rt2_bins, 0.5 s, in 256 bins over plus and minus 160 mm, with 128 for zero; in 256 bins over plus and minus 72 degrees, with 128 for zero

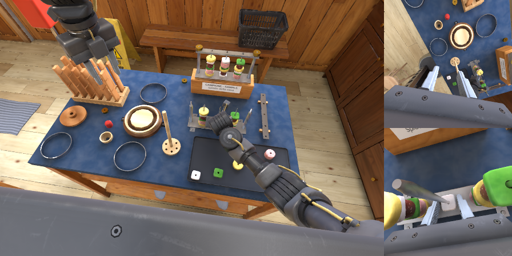R 614 -54 27, 57 -1 -82, -3 -100 0, 41. L 467 280 421, 0 0 -100, 78 -62 0, 44. Base. Head 7 58. Camera 119 9 756, 53 6 -85, 12 -99 0

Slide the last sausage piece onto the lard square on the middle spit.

0 102 127 148 128 128 128 159 128 128 128 128 128 128 152 128 128 128 128 128
